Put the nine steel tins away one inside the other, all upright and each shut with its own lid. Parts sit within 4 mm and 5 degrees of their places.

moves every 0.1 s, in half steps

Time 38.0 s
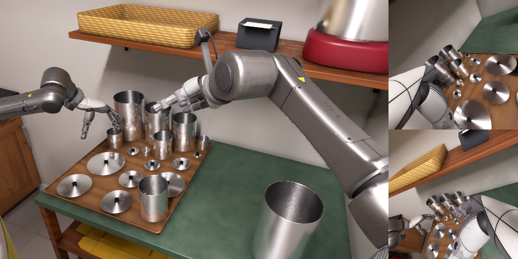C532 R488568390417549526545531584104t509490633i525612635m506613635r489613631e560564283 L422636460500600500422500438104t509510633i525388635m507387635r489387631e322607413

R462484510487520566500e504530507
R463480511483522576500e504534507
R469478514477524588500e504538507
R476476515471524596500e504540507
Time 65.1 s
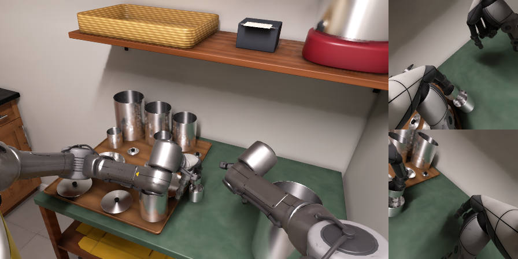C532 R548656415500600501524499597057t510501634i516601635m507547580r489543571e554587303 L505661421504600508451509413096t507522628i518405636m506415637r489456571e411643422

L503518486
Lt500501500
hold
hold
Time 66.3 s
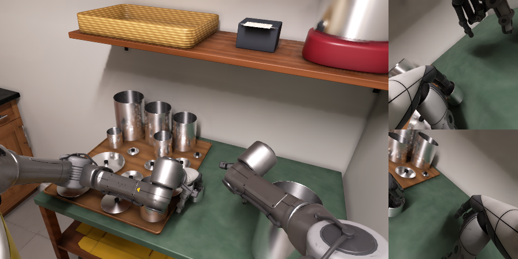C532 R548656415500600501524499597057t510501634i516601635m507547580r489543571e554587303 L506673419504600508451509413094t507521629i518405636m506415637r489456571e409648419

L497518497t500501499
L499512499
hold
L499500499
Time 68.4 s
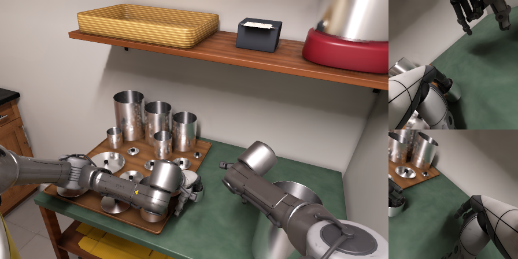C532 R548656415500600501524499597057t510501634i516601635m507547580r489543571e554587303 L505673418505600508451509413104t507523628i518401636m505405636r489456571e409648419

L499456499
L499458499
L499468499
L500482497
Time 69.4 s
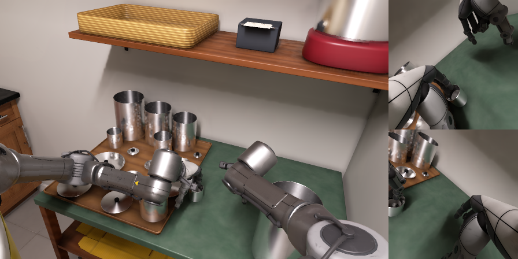C532 R548656415500600501524499597057t510501634i516601635m507547580r489543571e554587303 L505665418504600508451509413100t507521629i517399636m505411633r489456571e411646420

Lt501490504i499489498m501546457
Lt501491504i499491498m501533453
Lm501513472
Lm501503491
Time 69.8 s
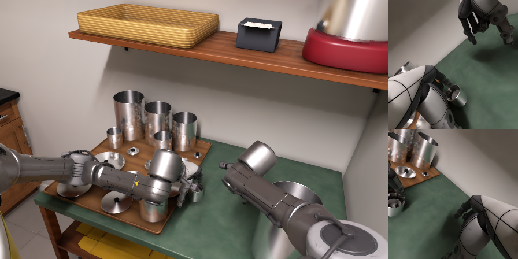C532 R548656415500600501524499597057t510501634i516601635m507547580r489543571e554587303 L505665418504600508451509413074t509511633i516387634m506452585r489456571e411646420

Lm501501495
hold
L500498500t501494501i500507501
L501496507500502500500t501491501i500510501
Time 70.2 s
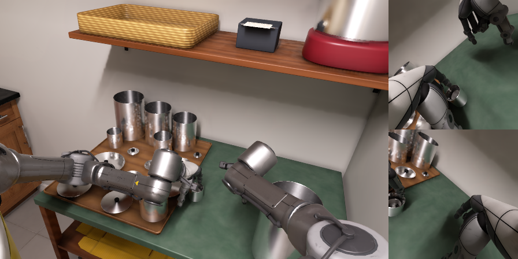C532 R548656415500600501524499597057t510501634i516601635m507547580r489543571e554587303 L505665418504600508451509413068t509507634i516392635m507453581r489456571e411646420

L501496516501504501500t502489501i500512501
L501496524501506501500t502490500i500510500
L501496533501508501500t502490498i500510497e487478518
L501496541500510503500t502490495i500510494
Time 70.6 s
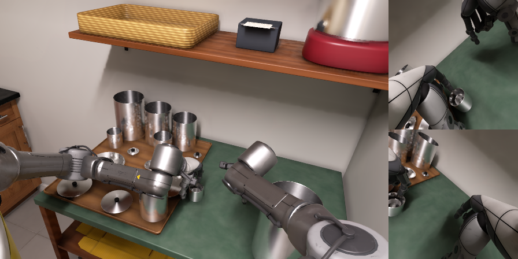C532 R548656415500600501524499597057t510501634i516601635m507547580r489543571e554587303 L506665424503600508447508416046t512493633i516408633m507453581r489456571e409643423

L503494545500512503500t502490492i500510491
L502494551501514501500t502490490i500509491
L504496555501516501500t502491493i500509494
L504496558503516503500t502491497i501509498
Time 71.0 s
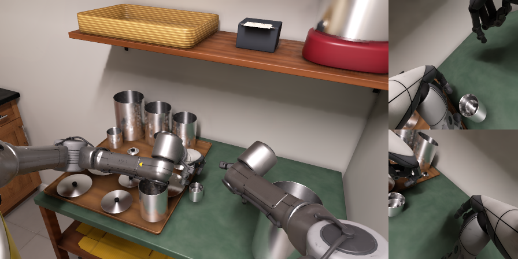C532 R548656415500600501524499597057t510501634i516601635m507547580r489543571e554587303 L507664435501600508438507422027t515480622i517420623m507453581r489456571e405638427

L504496558501516504500t501493499i501510500
L505498557500514503500t501495500i501505500
L505500557501514501500t501496500i501504500
L505500557503516503500t501496500i500502500
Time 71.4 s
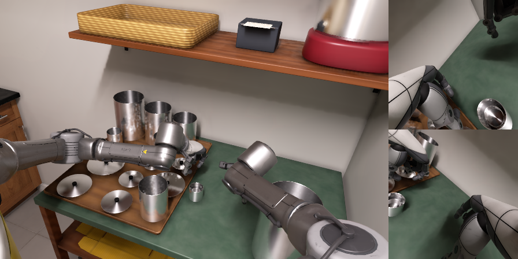C532 R548656415500600501524499597057t510501634i516601635m507547580r489543571e554587303 L508665448499600509430506429016t516473622i518428624m507453581r489456571e403633431

L502500557503516503500t501496500
L504502555501516501500t500498499i500503499m500500499e497474514
L504504555501514501500t500499500i500501500
L505502557501514501500i500499500
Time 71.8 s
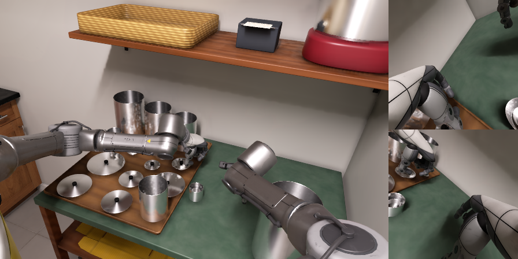C532 R548656415500600501524499597057t510501634i516601635m507547580r489543571e554587303 L509666460498600510422504438012t516470622i518430623m507453580r489456571e401628434

L505504557503514503500t500499500i500499500
L504506555503516503500t500499500
L504506555501516504500m500500501
L504506555501514504500
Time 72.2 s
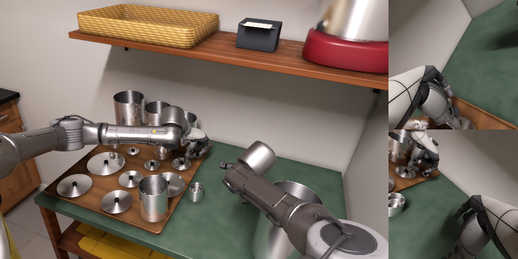C532 R548656415500600501524499597057t510501634i516601635m507547580r489543571e554587303 L510667473496599511415502447012t516469622i518429623m507453580r489456571e403623435

L505506551501514501500
L504508544501514501500
L503506540501512501500
L503504534501510501500
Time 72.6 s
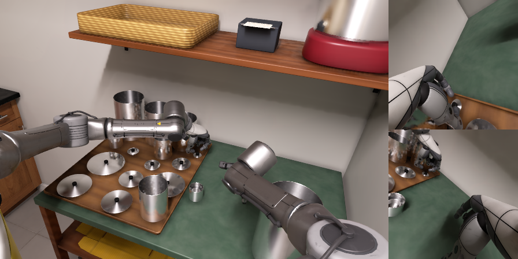C532 R548656415500600501524499597057t510501634i516601635m507547580r489543571e554587303 L511669482495599511411501455012t516469622i518429623m507453581r489456571e406620436

L503504528501508501500
L501502524503506500500
L501502518503504500500
L500500511501504501500
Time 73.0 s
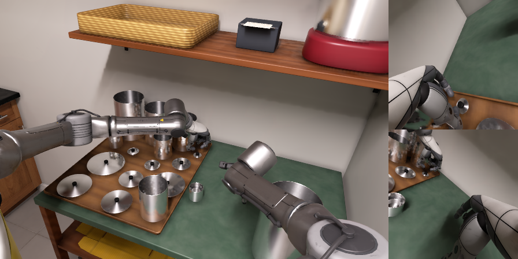C532 R548656415500600501524499597057t510501634i516601635m507547580r489543571e554587303 L512671488495599512409500459012t516469622i518429623m507453581r489456571e409619436

L500498506
hold
L500498497
hold
hold
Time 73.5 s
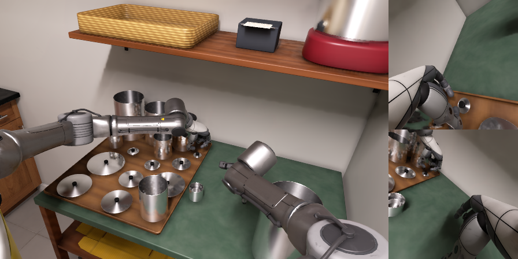C532 R548656415500600501524499597057t510501634i516601635m507547580r489543571e554587303 L512671489495599512409500460012t516469622i518429623m507453581r489456571e410618436

L499510496
L500524494
L501526496
L500518497
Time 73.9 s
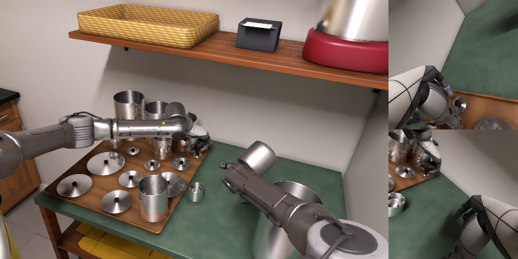C532 R548656415500600501524499597057t510501634i516601635m507547580r489543571e554587303 L512675488495599512408500460012t516469622i518429623m507453581r489456571e411620435

L497508497
L499502496
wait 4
L499496496
hold
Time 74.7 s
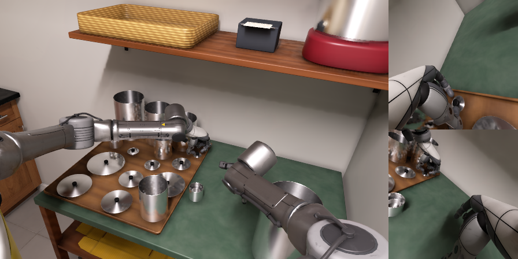C532 R548656415500600501524499597057t510501634i516601635m507547580r489543571e554587303 L512676488495599513409500460012t516469622i518429623m507453581r489456571e411621435

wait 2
Lt500497500i500503500
Lt501495500i501504500
Li501504500
Lt501495500i501504500
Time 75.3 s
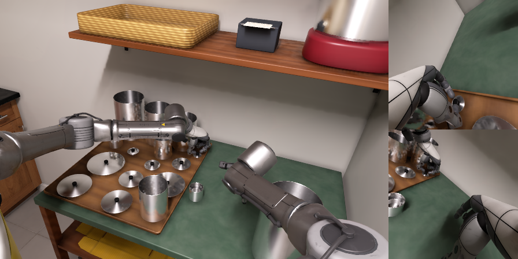C532 R548656415500600501524499597057t510501634i516601635m507547580r489543571e554587303 L512676488495599513409500460005t517465622i519433623m507453581r489456571e411621435

Lt501496500i500504500
Lt501496500i500504500
Lt501496500i500504500
Lt500501500i500502500
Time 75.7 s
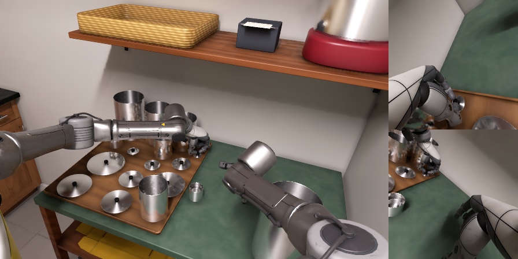C532 R548656415500600501524499597057t510501634i516601635m507547580r489543571e554587303 L512676488495599513409500460000t518461623i519437624m507453581r489456571e411621435

Lt500496498i500503498m500500499
Lt501495498i501504498m500500497r500500498
Lt501494498i501504498m500500497r500500497
Lt501493498i501505498m500500496r500500497
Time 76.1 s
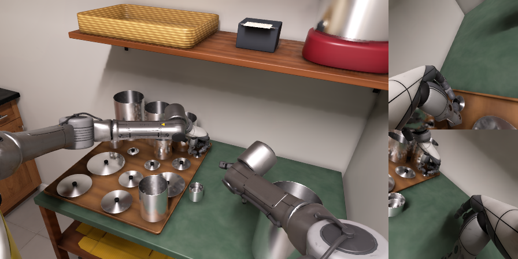C532 R548656415500600501524499597057t510501634i516601635m507547580r489543571e554587303 L512676488495599513409500460000t518461622i519437623m507453578r489456568e411621435

Lt501492498i501506498m500500497r500500497
Lt501492497i501507497m500500497r500500497
Lt501491497i501508496m500500497r500499497
L501490496t501490496i501510495m500500497
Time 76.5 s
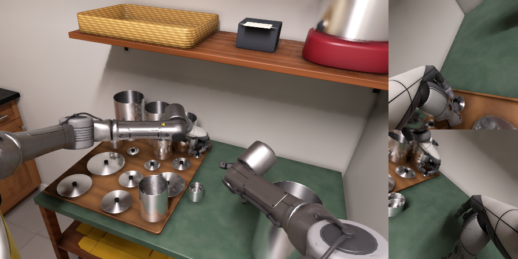C532 R548656415500600501524499597057t510501634i516601635m507547580r489543571e554587303 L512676488495599513409500460000t518461622i519437624m507453573r489456565e411621435

L500472494t501489496m500500497r500499498
L499460482t501488496i502511495m500499497r500499498
L497460458500498500500t501488495i502512494r500499498
L496466431500494500500t501488495m500499498r500499498e480498506
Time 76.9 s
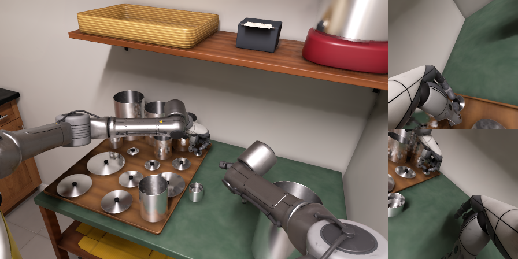C532 R548656415500600501524499597057t510501634i516601635m507547580r489543571e554587303 L512669483495599513409500459000t518461623i519437624m507452570r489454562e408619436

L496468411500492500500t501488495m500499498r500499498
L496470400500492500500t501488495
L496476394499492501500t501488495
L495482392499492501500t501488495
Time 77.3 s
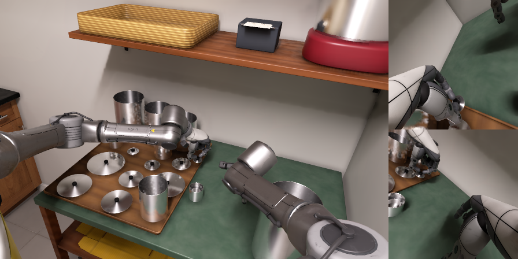C532 R548656415500600501524499597057t510501634i516601635m507547580r489543571e554587303 L511664463494599513412501453001t518461623i519437624m507451568r489454561e403621436

L496486391499492501500t501488495
L498492393499492501500t501488495
L498496395499494501500t501488495
L498500404500494503500t501488495
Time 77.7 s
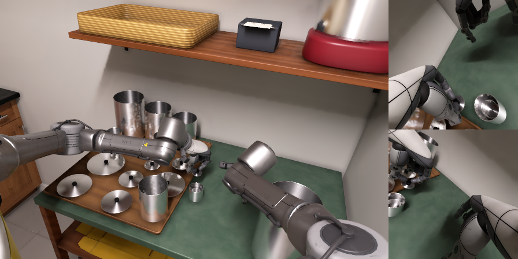C532 R548656415500600501524499597057t510501634i516601635m507547580r489543571e554587303 L510663441494599512414501449001t518461623i519437624m507451568r489454561e403626434

L498502421500494503500t501488495
L499500439t501488495
L499500459499498501500t501488495e514504494
L499500476499498501500t501488495
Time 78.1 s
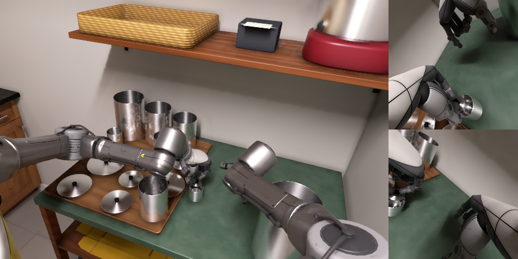C532 R548656415500600501524499597057t510501634i516601635m507547580r489543571e554587303 L509663430493599512416500446001t518461623i519437624m507451568r489454561e406630432

L499498487t501488495
Lt501488495
Lt501488495
Lt501488495
Lt501488495
Lt501488495
Lt501488495
L500498500t501488495
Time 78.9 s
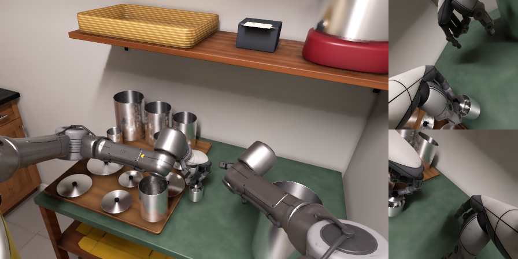C532 R548656415500600501524499597057t510501634i516601635m507547580r489543571e554587303 L509663430492599512416500446001t518461623i519437624m507451568r489454561e406630432

Lt501488495
Lt501488495
Lt500488495
L499500496t500488495
L499510496499500496500t500488495
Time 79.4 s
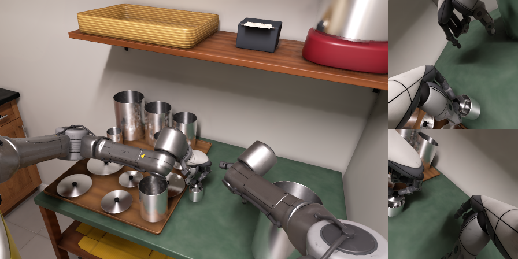C532 R548656415500600501524499597057t510501634i516601635m507547580r489543571e554587303 L509664430493599512416500446001t518461623i519437624m507451568r489454561e406630432

L499522496497500494500t500488495
L497528497497500494500t500488495
L497528497t500488495
L500522497t500488495
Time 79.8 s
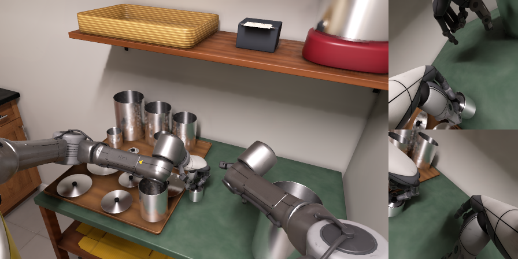C532 R548656415500600501524499597057t510501634i516601635m507547580r489543571e554587303 L509670430496599510416502446001t518461623i519437624m507451568r489454561e404633430

L500514497t500488495
L500506497t500488495
Lt500488495
Lt500488496
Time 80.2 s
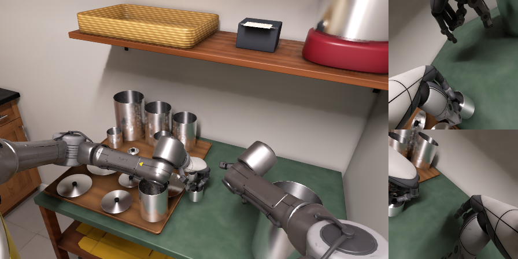C532 R548656415500600501524499597057t510501634i516601635m507547580r489543571e554587303 L509671430496599510416502446001t518461622i519436624m507451568r489454561e404634430

Lt500488496
Lt500491497i502510496
Lt500497499i501503499
Lt500501500i500499500
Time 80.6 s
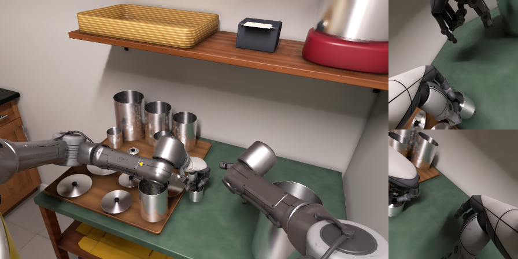C532 R548656415500600501524499597057t510501634i516601635m507547580r489543571e554587303 L509671430496599510416502446001t518461622i519436624m507451568r489454561e404634430

hold
Lt500502500i500499500
Li500498500
Lt499504500i499497500
hold
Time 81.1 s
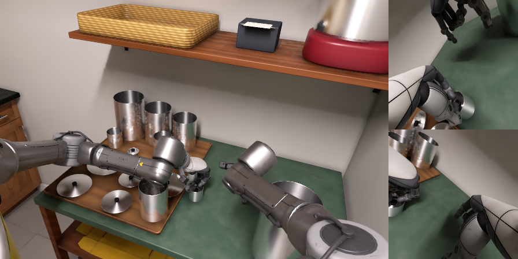C532 R548656415500600501524499597057t510501634i516601635m507547580r489543571e554587303 L509671430496599510416502446003t518462621i518435623m507451568r489454561e404634430

Lt499504501i499497500
Lt499504501i499497500
Li499497501
hold
Li500499501m499502512r500503511
L497500497t500499500i500501499r500503510
L497484497t500496499i501504498m500500506r500501506
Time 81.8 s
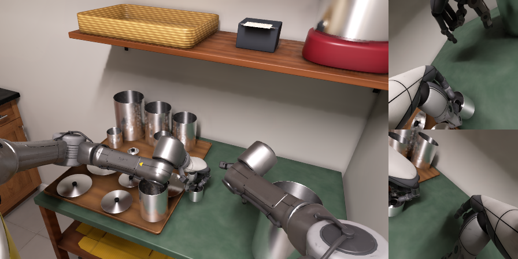C532 R548656415500600501524499597057t510501634i516601635m507547580r489543571e554587303 L509671430496599510416502446003t517463621i518433623m507454578r489457569e404634430

L499468499t500495499i501506498m500500497r500500497
L500462497t500502501i500500501m500499502r500500501
L499468496m500500502
L499480496
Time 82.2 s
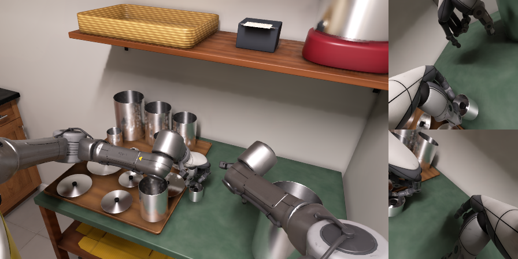C532 R548656415500600501524499597057t510501634i516601635m507547580r489543571e554587303 L509665429496599510416502446002t518463622i519435623m507453579r489457570e404632431

Lm500500501
Lt500501500
Lm500500501
L497496500t500502500i500498500
L486490508500504500500t499505500i499495500
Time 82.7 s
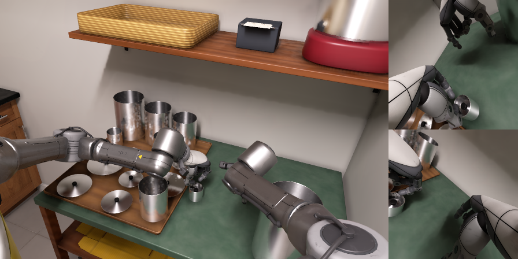C532 R548656415500600501524499597057t510501634i516601635m507547580r489543571e554587303 L509664430496599510416502446005t517465622i519434624m507453580r489456571e405631431

L470482521501508501500t499508500i499492500
L450472538501514501500t498510500i498490500e442464524
L435464550501518501500t498511500i498490500e421450528
L423460559500522500500t498511502i499489502
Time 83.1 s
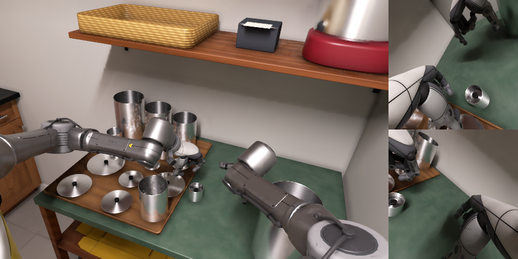C532 R548656415500600501524499597057t510501634i516601635m507547580r489543571e554587303 L500659437496599511411502454022t515476622i517422624m507453580r489456571e393624436

L419458563500522500500t497512506i499489506
L418458565501522501500t497512509i500491508
L415462564501524501500t498510509i500491509
L415466564501524501500t497511505i500491505
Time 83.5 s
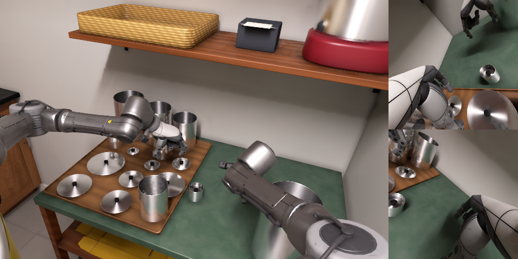C532 R548656415500600501524499597057t510501634i516601635m507547580r489543571e554587303 L483651451497599513405501470044t512491632i516408633m507453580r489456571e372611438

L415472567501522501500t499507502
L413480569500522500500t499503500
L412486567500522500500i500499500
L412492567501522501500
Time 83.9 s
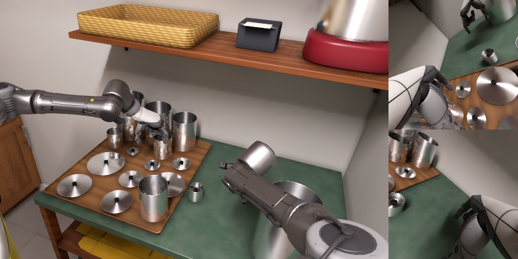C532 R548656415500600501524499597057t510501634i516601635m507547580r489543571e554587303 L465647466500599514401502486053t511497634i516402635m507453580r489456571e354596436

L413498569501522501500
L413504569501524501500
L412510567503524500500
L412518567501524501500
